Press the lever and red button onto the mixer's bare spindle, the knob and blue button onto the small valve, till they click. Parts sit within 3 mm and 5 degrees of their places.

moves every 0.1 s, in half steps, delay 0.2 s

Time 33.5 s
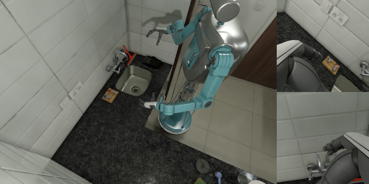C557 R530695500440567457436491576096t515488623i521606624m504606625e596724540 L517744396483539591590469530096t515512623i521394624m504394625e617730380

hold
Rm500498500
Ri498500500m500481499
Ri496500500m500456485
Ri495500500m501444462
Rm502457456
Ri498500500m502481468
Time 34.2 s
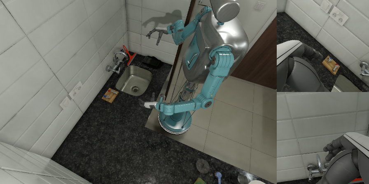C557 R530695500440567457436491576087t515488623i519605624m504574618e596724540 L517744396483539591590469530096t515512623i521394624m504394625e617730380

hold
Rm501499493
Ri499499500m500500495
R497512511492504498500t500506501i499494501
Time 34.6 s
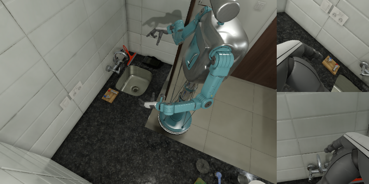C557 R530695500440567457436491576072t515488623i516605624m506544579e596724540 L517744396483539591590469530096t515512623i521394624m504394625e617730380

R493530527477512493500t500511501i500489501
R492548545467520492500t500512501i500486499
R493558555463528496500t500511499i500487493
R500564563469536502500t500511494i500487486
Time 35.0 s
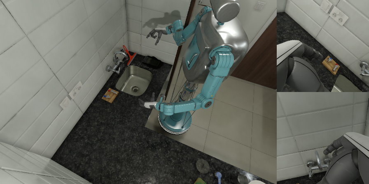C557 R529699504439564453440502580059t515496624i515596625m506544575e599726541 L517744396483539591590469530096t515512623i521394624m504394625e617730380

R506564569478544506500t500513486i501488485e587522506
R511564570491548508500t500511484i501490489e578516502
R514562571506548506500t500509487i501490495e565510496
R513552562515544502500t501511494i500498499e543506491
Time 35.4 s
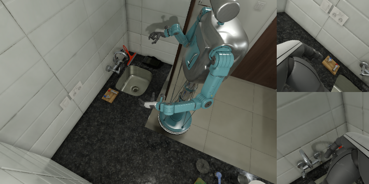C557 R529714520424553463469519593032t516513613i516577609m506544575e621732542 L518744396483539591590469530096t515512623i521394624m504394625e617730380

R510540548519536500500i500496500e520504490
R506524529515522498500t500506498i501491497m500500498
R503510512t500499500i500497500m500500499
R502502503502502499500t501500500m500499500
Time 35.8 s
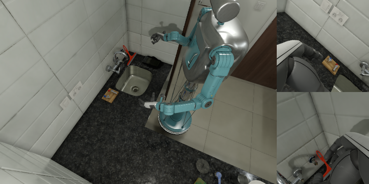C557 R531723531417555490493508599018t516523606i517570607m506544574e627733541 L517744396483539591590469530096t515512623i521394624m504394625e617730380

Rt501500500i500502501m500500501
Ri500502500
R499498498i500501500 B503502503
B509508512
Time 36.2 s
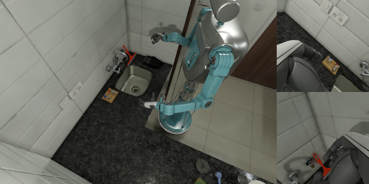C557 R531723532417555491494507600018t517523606i517569608m506543574e627733541 L518744396483539591590469530096t515512623i521394624m504394625e617730380

B518516524
B527525536
B534532546
B539537553
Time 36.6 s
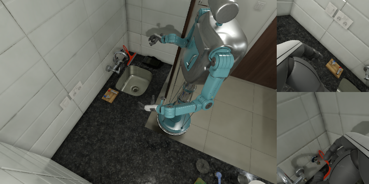C557 R520723519418555485487507599018t517524606i517570608m506544574e614733534 L515744383477539589588469537096t515512623i521394624m504394625e615730373

B543541558
B545543562
B545543563
B543542561
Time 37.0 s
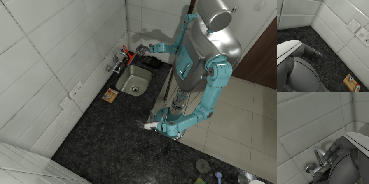C557 R496723486421555473472507596018t517524606i517570608m506544574e591733519 L512744351464539585581469549096t515512623i521394624m504394625e613730359

B540540556
B536535550
B531528542
B523521532
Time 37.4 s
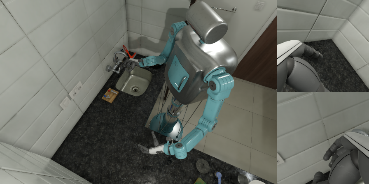C557 R474723442428556459455507589018t517524606i517570608m506544574e562733492 L515745313449539577571469563096t515512623i521394624m504394625e613730339

B515513520
B506505508
hold
hold
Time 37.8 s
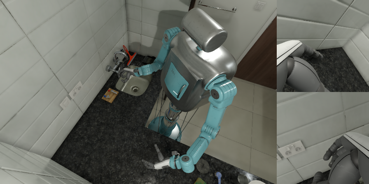C557 R467723421431556453448507585018t517524606i517570608m506544574e548733475 L519745295442539572565468569096t515512623i521394624m504394625e615730328

hold
hold
hold
hold
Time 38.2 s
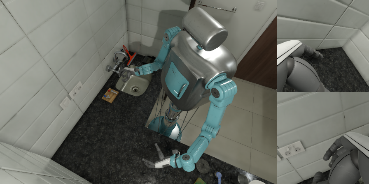C557 R468723423431555453448507585018t517524606i517570608m506544574e548733475 L520744296442539572565469569096t515512623i521394624m504394625e615730328

hold
hold
R500504500 L500504500
R499514498e500514500 L499514498e506510494
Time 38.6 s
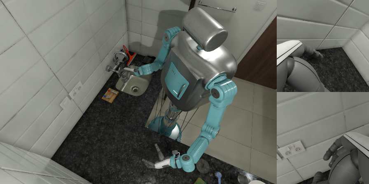C557 R468723422431555453448507585018t517524606i517570608m506544574e548733475 L520744296442539572565469569096t515512623i521394624m504394625e615730328

R500524500e499526498 L500524500e508522490
R500532500e497536499 L500534500e508532493
R500538500e500540500 L500540500e506536494
R500550500e504542502 L500548500e507540496
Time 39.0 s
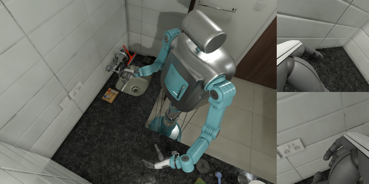C557 R468727422431556453448507585018t517524606i517570608m506544574e548736475 L519748296443539572565469569096t515512623i521394624m504394625e616732327

R500554500e507542503 L500554500e505540497
R500548500e504542502 L500548500e505540497
R500542500e500542500 L500542500e504540495
R500540500e499542498 L500540500e504540495
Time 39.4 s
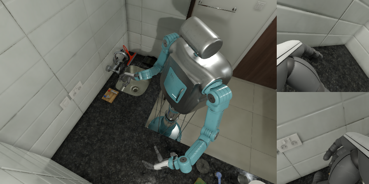C557 R468738422431555453448507585018t517524606i517570608m506544574e549745475 L519759296443539572565469569096t515512623i521394624m504394625e617741326

R500542500e500542500 L500542500e502540496
R500540500e498542501 L500540500e502540496
R500542500e498542501 L500542500e502540496
R500540500e499542498 L500540500e502540496
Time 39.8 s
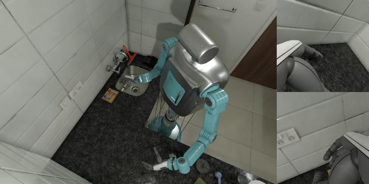C557 R468747422431555453448507585018t517524606i517570608m506544574e549754475 L519768296443539572565469569096t515512623i521394624m504394625e618749326

R500542500e500542500 L500542500e502540496
R500540500e499542498 L500540500e502540496
R500542500e500542500 L500542500e502540496
R500542500e500542500 L500544500e502540496
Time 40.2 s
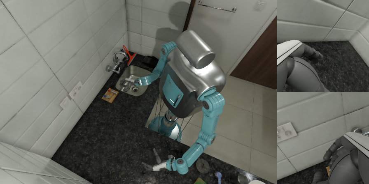C557 R468756422431555453448507585018t517524606i517570608m506544574e549763475 L519777296443539572565469569096t515512623i521394624m504394625e618758325

R500544500e500542500 L502544499e502540496
R500542500e500542500 L502542499e502540496
R500540500e499542498 L500540500e502540496
R500540500e497542499 L498540501e502540496
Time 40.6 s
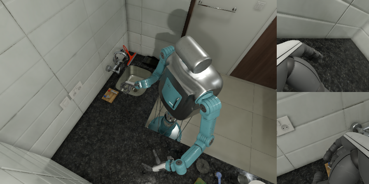C557 R468766422431555453448507585018t517524606i517570608m506544574e549774475 L520787296443539572565469569096t515512623i521394624m504394625e619769324

R500542500e497542499 L500540500e504540495
R500544500e500542500 L500542500e504540495
R500542500e499542498 L500540500e504538495
R500536500e496542498 L500536500e505538492
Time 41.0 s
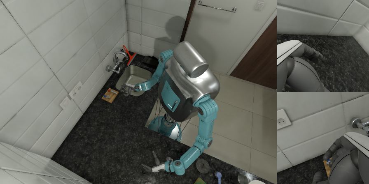C557 R468774422431555453448507585018t517524606i517570608m506544574e549781475 L520795296442539572565469569096t515512623i521394624m504394625e620775323

R500530500e492542495 L500530500e507538491
R500520500e492532495 L500522500e505528492
R500510500e496516498 Le505512492
hold
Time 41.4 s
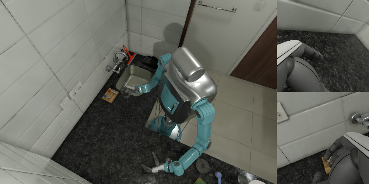C557 R468781422431555453448507585018t517524606i517570608m506544574e548792475 L519802296442539572565469569096t515512623i521394624m504394625e621785322

L500502500
R500502500
hold
hold
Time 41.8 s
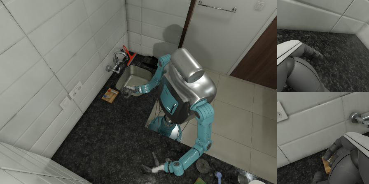C557 R468782422431555453448507585018t517524606i517570608m506544574e548792475 L519803296442539572565469569096t515512623i521394624m504394625e622785321

R487512513505508497500
R467530534513520495500
R447546552518528492500
R437556563522534487500e466496485
R436558568522534482500e455494483
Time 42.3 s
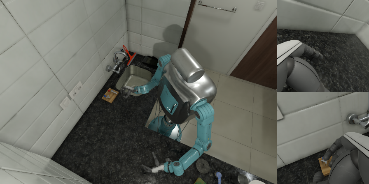C557 R465785426429559460454504589018t517524606i517570608m506544574e546792474 L519803296442539572565469569096t515512623i521394624m504394625e622785321

R435558571520534479500e452492482
R436560573518532475500e448488482
R437560574513530471500
R438560576510528466500
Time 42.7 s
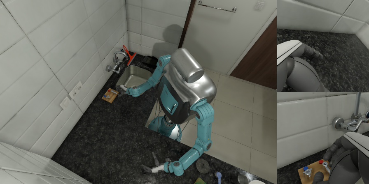C557 R449799443432573491479492598018t517524606i517570608m506544574e535791469 L519803296442539572565469569096t515512623i521394624m504394625e622785321

R441562577504528460500
R451560574500528456500
R462554565493526453500
R475546552488524452500
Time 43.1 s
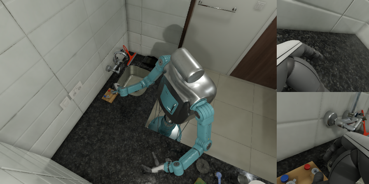C557 R438811458450586508496489599018t517524606i517570608m506544574e525787465 L519803296442539572565469569096t515512623i521394624m504394625e622785321

R487538540484522454500
R496528525484518461500
R503518512486512469500
R506510506492506482500
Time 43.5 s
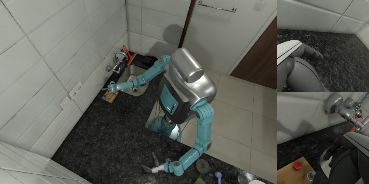C557 R433822469484599506511495599018t517524606i517570608m506544574e508776460 L519803296442539572565469569096t515512623i521394624m504394625e622785321

R504502502496502493500
hold
hold
R499504498
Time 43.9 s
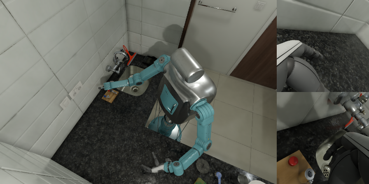C557 R434824471500600500517500599018t517524606i517570608m506544574e502770459 L519803296442539572565469569096t515512623i521394624m504394625e622785321

R498522492
R497540488
R497546490
R498542497
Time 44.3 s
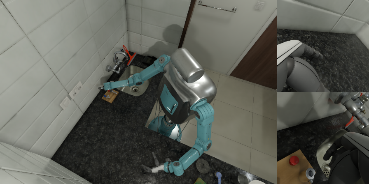C557 R434827470500600500517500599018t517524606i517570608m506544574e501769457 L519803296442539572565469569096t515512623i521394624m504394625e622785321

R500536500
R500528500
R500516500
hold
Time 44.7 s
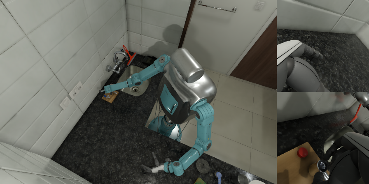C557 R434835469500600500517500599018t517524606i517570608m506544574e499767455 L519803296442539572565469569096t515512623i521394624m504394625e622785321

hold
Rt500502500i500497500
R499502498502500499500t500504500i500495500
hold
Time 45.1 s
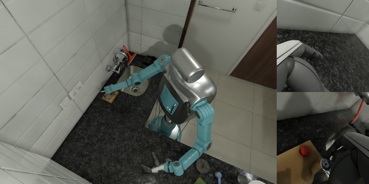C557 R434837469500600500517500599018t517524606i517570608m506544574e498766455 L519803296442539572565469569096t515512623i521394624m504394625e622785321

Rt500504500i500495500
Rt500498500i501495500
Ri501495500
Rt500499500i500499500
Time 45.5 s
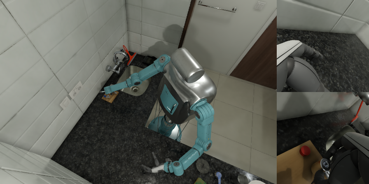C557 R433837469500600501517499599012t517527606i518565608m506544574e497765455 L519803296442539572565469569096t515512623i521394624m504394625e622785321

Rt501510497i502491495m500500499
Rt502520492i503483489m500500497
Rt503525488i505478485
R500500500m500500497
R500488500t503526487i502476484m500500497
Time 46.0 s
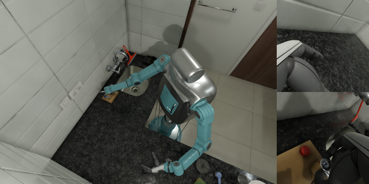C557 R433837469500600501517499599010t517528606i521562608m506544572e497765455 L519803296442539572565469569096t515512623i521394624m504394625e622785321

R500478500t503524487i504476484m500500497
R498472501497498499500t502520489i504479487m500500497
R499472503495492499500t502516492i503482490m500500497
R500470507490478494500t502514493i503484491m500500497
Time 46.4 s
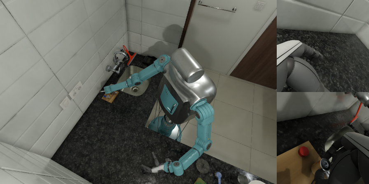C557 R433835469500600501517499599009t517529607i518563609m506544568e499766455 L519803296442539572565469569096t515512623i521394624m504394625e622785321

R500466512484464493500t502516492i502482489m500500497
R506466518481454495500t503519490i500480487m500500497e538538556
R515468521482448497500t504521488i497479485m500501498e546538566
R521470524485444502500t505524486i503476482e554536571
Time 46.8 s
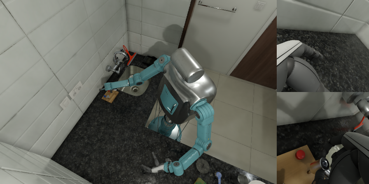C557 R433827470505600492497508600009t516529607i523562609m506544564e505774464 L519803296442539572565469569096t515512623i521394624m504394625e622785321

R526474524487442505500t504525485i506475482
R530476524492442510500
R535478523497444514500
R537480522501444518500
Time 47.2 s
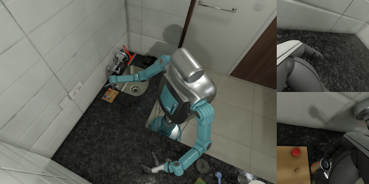C557 R438822474508598485462517591010t518529607i518563609m506545563e515780475 L519803296443539572565469569096t515512623i521394624m504394625e622785321

R540480520502446520500
R542482517506448522500
R546482515508450525500
R548484514511452531500
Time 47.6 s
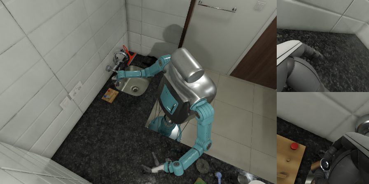C557 R445818479502599487427510567010t518529607i518563609m506545563e531784491 L519803296442539572565469569096t515512623i521394624m504394625e622785321

R548484518515454533500
R551486523520458534500
R551488530525462534500
R553492538531464533500
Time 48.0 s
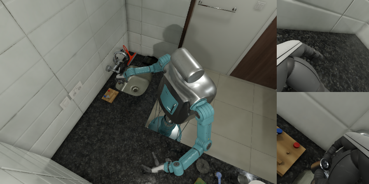C557 R455814483484598493408488536010t518529607i518563609m506545563e552781505 L519803296442539572565469569096t515512623i521394624m504394625e622785321

R553496543538468529500
R555498542541470527500
R554496540544470523500
R551492539546470519500t502525484
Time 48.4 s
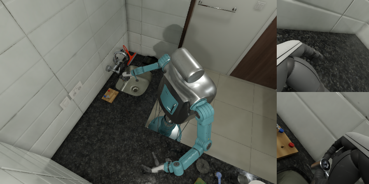C557 R466811493459590510409458501010t518529607i518563609m506545563e579771512 L519803296442539572565469569096t515512623i521394624m504394625e622785321

R547490540548470518500
R542488540547472516500
R539488542549472515500
R531488544552474513500t502523486i506476483
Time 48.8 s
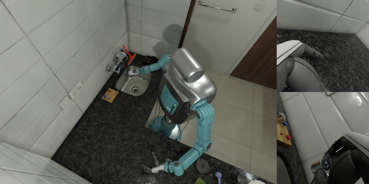C557 R476809502441576528420451465010t518529607i518563609m506545563e593764510 L519803296442539572565469569096t515512623i521394624m504394625e622785321

R526490547553478511500t502521487i505478485
R521492551553480511500t501517490i504481488m500501498
R516492554553480511500t500513493i503485491
R507494554554482510500t500511494i503486493
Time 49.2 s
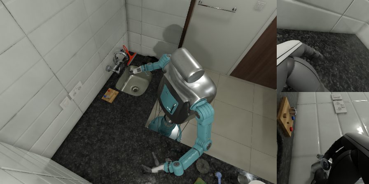C557 R482806511430559540432461438010t518529607i518563609m506545563e599762507 L519803296442539572565469569096t515512623i521394624m504394625e622785321

R500494556554484510500m500500501
R493494558554484510500
R488494558554484510500
R482490555554484510500e466530497
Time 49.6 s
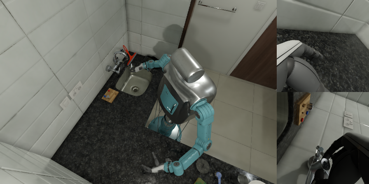C557 R483804523420535548445486418010t518529607i519563609m506546561e600765503 L519803296442539572565469569096t515512623i521394624m504394625e622785321

R478488550552484509500
R479488538542486508500
R481490527529490506500
R490494515515496502500
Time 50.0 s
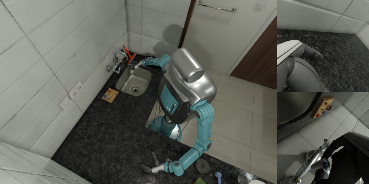C557 R479800536411506545457520412010t517529607i520563609m506546562e591772504 L519803296442539572565469569096t515512623i521394624m504394625e622785321

hold
hold
R500500500500500500500
R500500500
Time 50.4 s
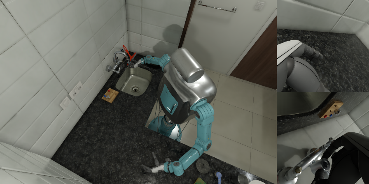C557 R477799539410500543459528413010t517529607i520563609m506546562e589772504 L519803296442539572565469569096t515512623i521394624m504394625e622785321

R498502501
R487510505503496501500
R471520510504494502500
R453520519504494502500
R445516525504496502500
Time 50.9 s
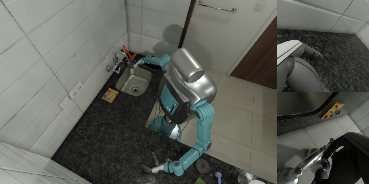C557 R475800539409499541461529413010t517529607i520563609m506546562e588773505 L520803296442539572565469569096t515512623i521394624m504394625e622785321

R457508521503498501500t502512493i501485491
R472502512t502515492i501483489
R480500510i502483490
R478498511t501511494i499486492
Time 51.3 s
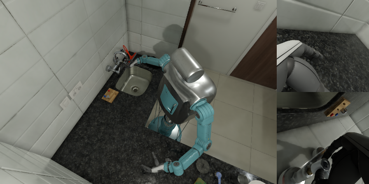C557 R465803543408497538462530412010t518529607i519563609m506546562e576775508 L519803296443539572565469569096t515512623i521394624m504394625e622785321

Rt504511494
R495500503i494487492
Rt504513493i502484491
Rt502516491i504481489
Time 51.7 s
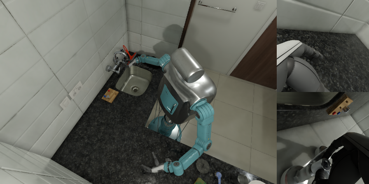C557 R462803545408497539462530412010t519530607i518563609m506546562e572775510 L519803296442539572565469569096t515512623i521394624m504394625e622785321

R497500502t502519489i503478486
R490502506t503522487i502476483
R482498508t503524486i505474482
R475498513
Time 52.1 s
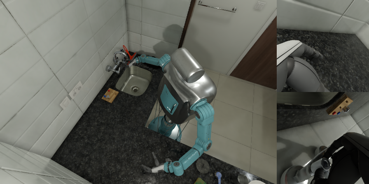C557 R462803545408497538463530412010t519530606i517564609m506546562e572775510 L520803296442539572565469569096t515512623i521394624m504394625e622785321

R470498513t502524486
R470500513i506474483
R474500511
R482500508
